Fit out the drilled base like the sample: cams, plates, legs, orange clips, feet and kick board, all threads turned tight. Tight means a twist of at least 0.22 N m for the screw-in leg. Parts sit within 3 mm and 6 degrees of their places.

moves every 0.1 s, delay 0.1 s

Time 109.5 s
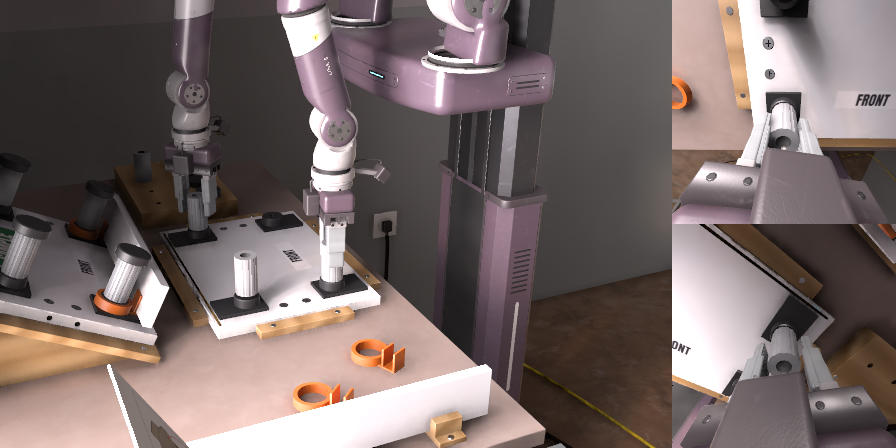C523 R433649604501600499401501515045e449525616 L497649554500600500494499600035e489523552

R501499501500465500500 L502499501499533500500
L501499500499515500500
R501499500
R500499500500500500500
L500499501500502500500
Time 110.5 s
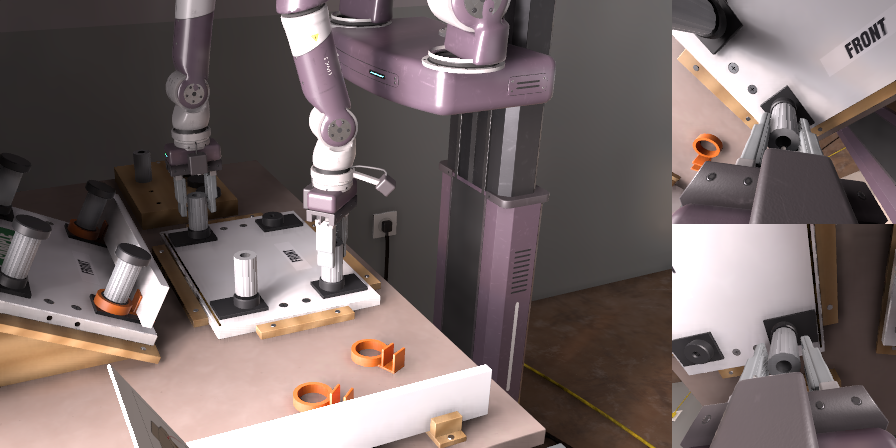C523 R433649604501600499416500446045e450525617 L497649554500600500555500584036e489523552

R501499500500487500500
hold
hold
R501499501500477500500 L501499501499502500517
R501499501499454501500 L501497501
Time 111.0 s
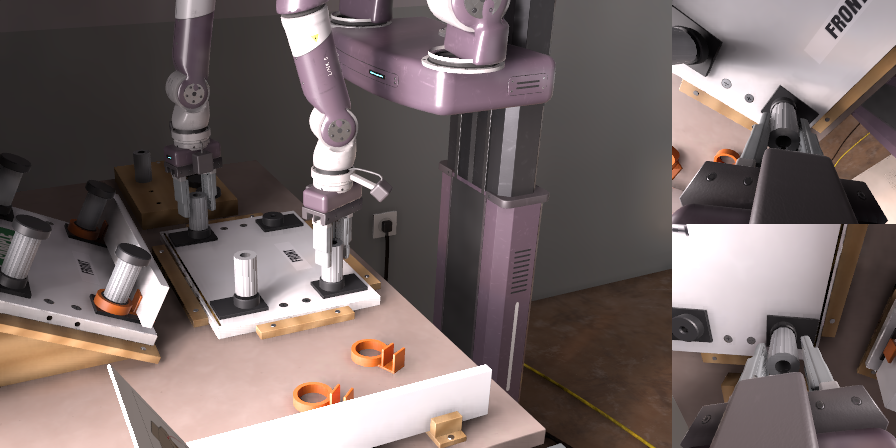C523 R433649604501600499430500428045e450525616 L497649554500600500565500576037e489523552

R501499500499443501500 L501488501
R501499500499442500500 L500478500500500500504
R501499500499443500500 L497469499500494500500
R501499501499450500460 L493465497500485500500
R501499501500487500460 L491474496500470500500
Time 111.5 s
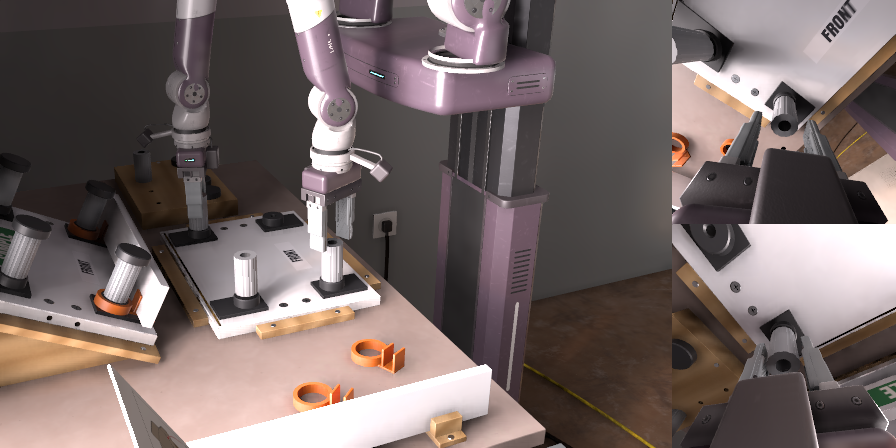C523 R433649604501600499522499402036e450525617 L496637554500600500558500582057e493510553

R501499500500527500490 L489488495500456500500
R501499500501548500490 L488496494501449500500
R501499500501553500490 L486498493500448500500
R501499500501553500500 L486499493500448500500
R501499500501553500500 L485500494500448500500
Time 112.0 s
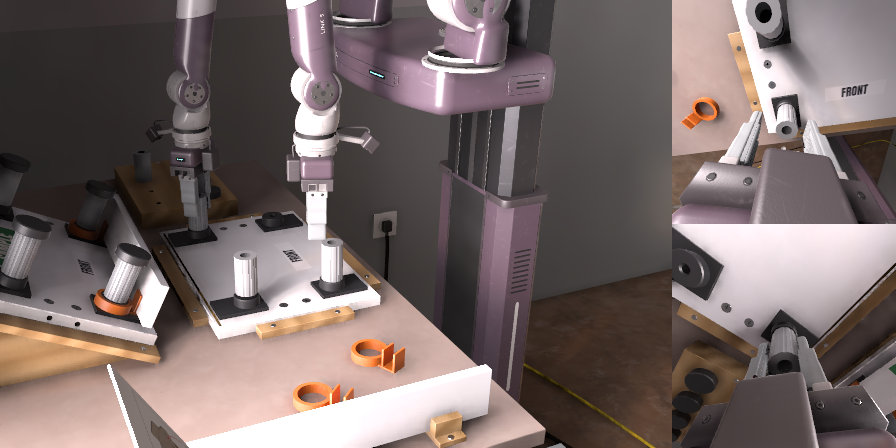C523 R433649604501600498452499412036e450525617 L489634551500600500475500597057e494507553

R501499501502552499500 L485500494500449501500
R501499501502552499500 L485500493500449501500
R501499501502552499500 L485500493500449500500
R501499500502553498500 L486499493500449500500
R501499500501553498500 L486499494500448501500
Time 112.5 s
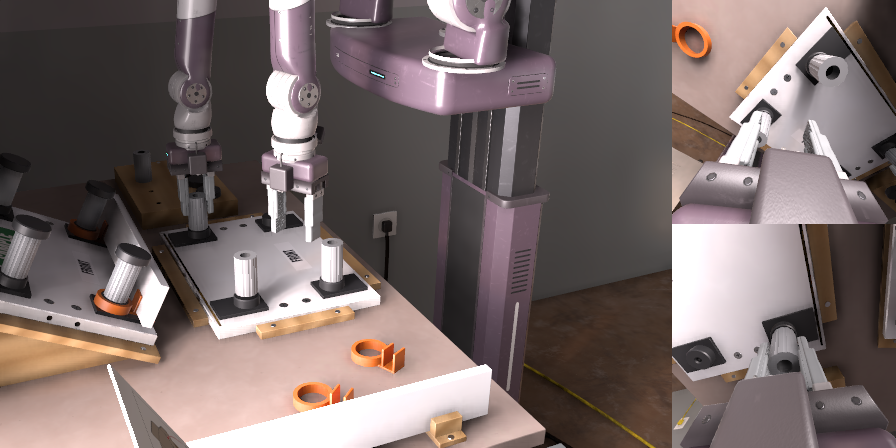C523 R433649604499600498401499488036e450525616 L481634547501600500407500537057e489508550

R501499500501552498500 L486499494500449501500
R501499500501550498500 L486500494500452500500
R501499500501548498500 L486500494500454500500
R501499500501545498500 L487500494500456501500
R501499500500543498500 L487499494500458501500
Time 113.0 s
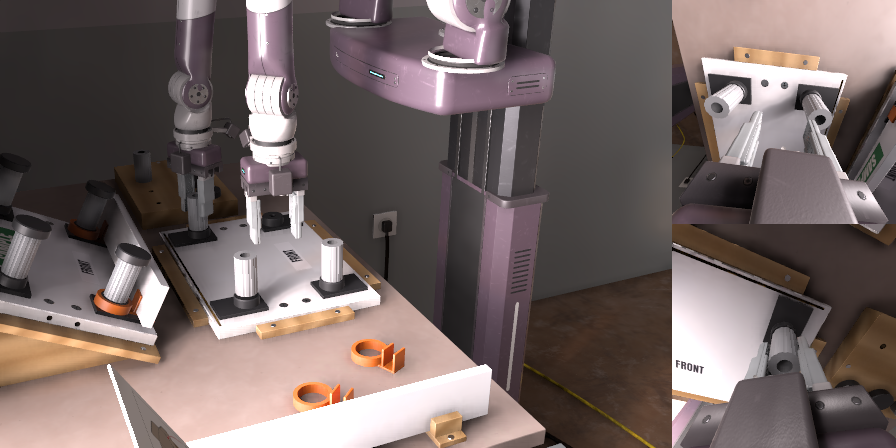C523 R433649604499600499428500569036e449524616 L473635544500600500412500452057e482508547

R501499500500544498500 L488499495500458500500
R501499500500548498500 L487500494500455500500
R501499500500551498500 L484499493500452500500e503504501
R501499500500553498500 L483498493500452500500e506505502
R501499500500553498500 L485498493500450499500
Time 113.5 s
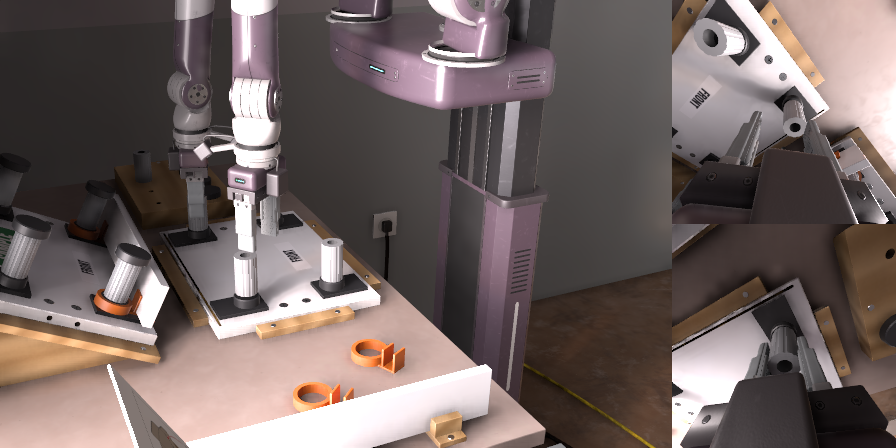C523 R433649604500600499506501600036e449524615 L467636542498600502464501407057e479510545

R501499500500553499500e494500499 L488492492499453498500e503496501
R501499500500548499500 L492493493498464498500
R501499500500530500500
L501500500500497500500
hold
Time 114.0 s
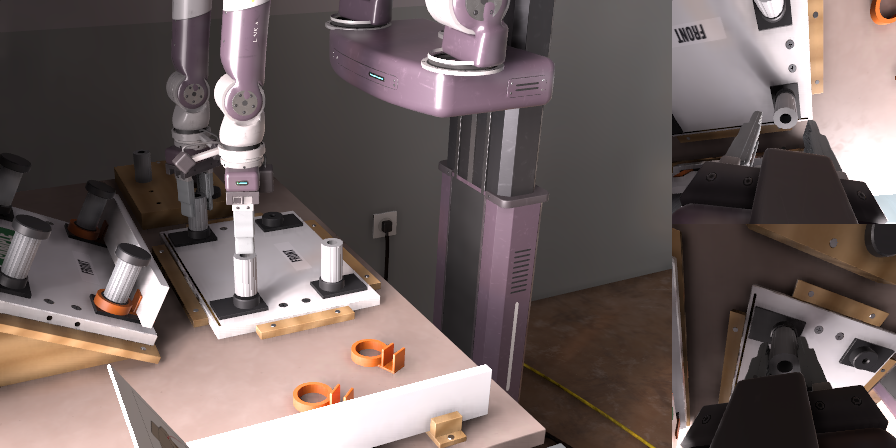C523 R433649604501600499561500579035e447524615 L463635539500600500509500400057e479510545

R501499500500503500500
hold
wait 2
R501499500500502500517 L500507499
R501497500 L500516498499500500500
R501489500500497500500 L501524498
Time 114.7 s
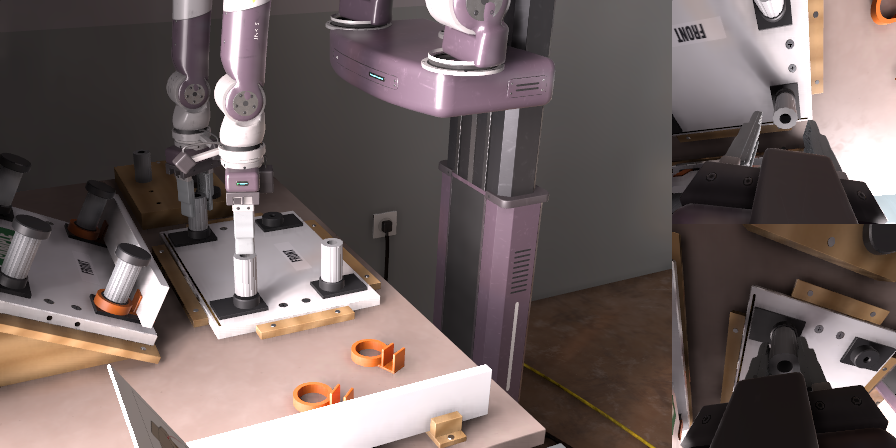C523 R433649604501600499562500578052e447524615 L463637539500600500509500400057e478513545

R500478501500490500504 L500527499
R497466507500481500500 L499523499
R491461516500475500500 L501516501
R483473530500473500500 L502507502
R475489541500473500500 L502501502499500500460
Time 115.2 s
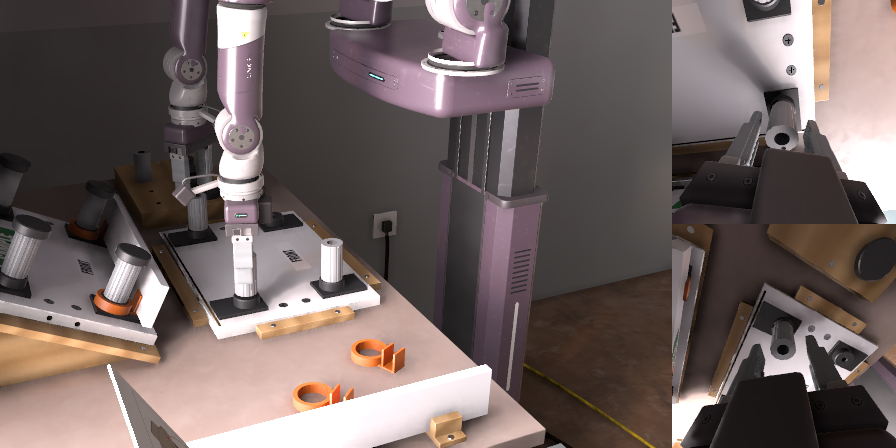C523 R430635608500600499537501593056e448511622 L463648538501600500509500400057e475522544

R471499547500473500500 L501499501499500500460
R470501548501474500500 L500499500499500500460
R470501548501474500500 L500501500499500500490
R471500548501474500500 L500502500499500500490
R471501548500474500500 L500502500499500500490
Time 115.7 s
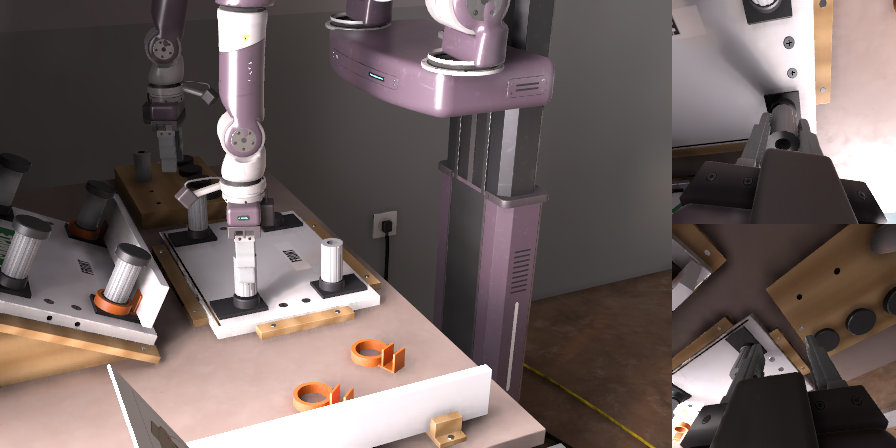C523 R415634632501600499491501600056e440513641 L463648539501600500509500400035e475522544

R470500548500474501500
R470501548501474501500
R470500547501474501500
R471500546501475501500
R474500542501478501500
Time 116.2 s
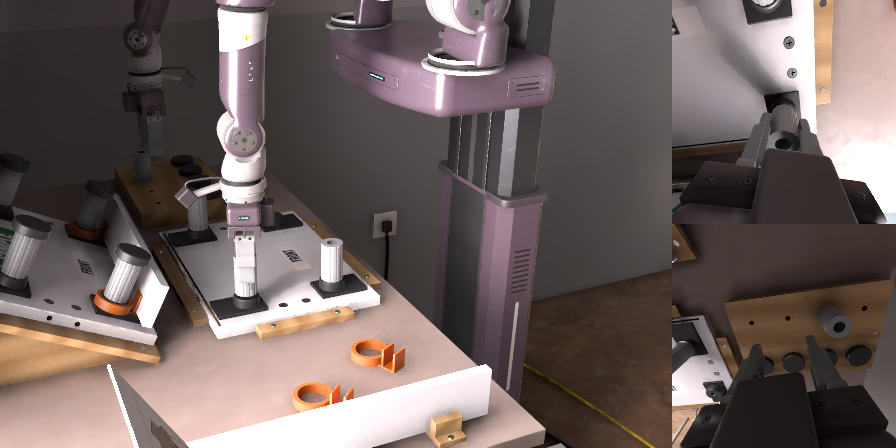C523 R399634656501600499447501585056e436519658 L463648539501600500509500400035e475522544

R481501532501483500500
R488500520500489500500
R495500510500495501500
hold
hold
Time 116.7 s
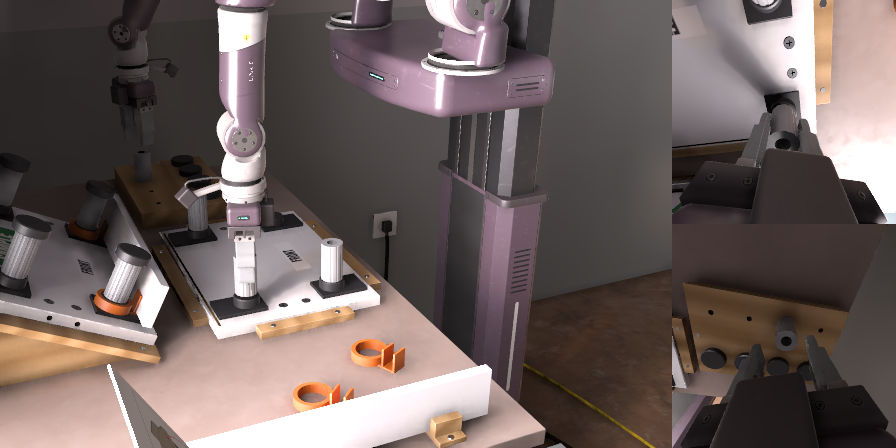C523 R392635668500600499430501571056e435522664 L463648539501600500509500400035e475522544

hold
hold
hold
R501499499
hold
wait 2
